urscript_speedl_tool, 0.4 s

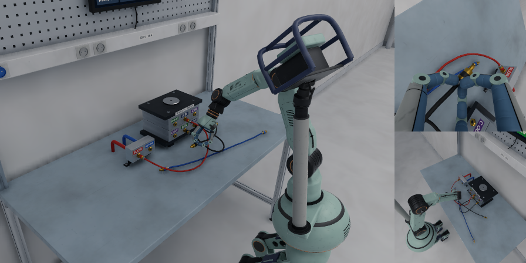R 31 871 1363, -44 82 -37, -87 -29 39, 5, tips 0 -12 133, 7 4 127, -8 9 133. Base. Camera 1009, 2 51 86, 100 -4 0

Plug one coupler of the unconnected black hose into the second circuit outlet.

speedl(in_tool([-0.056, 0.031, -0.059, -0.33, -0.27, 0.54]), a=5)
rq_move(255)
set_thumb([0.000, -0.003, 0.005])
set_index([0.005, 0.002, 0.003])
set_middle([-0.006, 0.004, 0.005])
set_base([0.000, 0.000, 0.000])
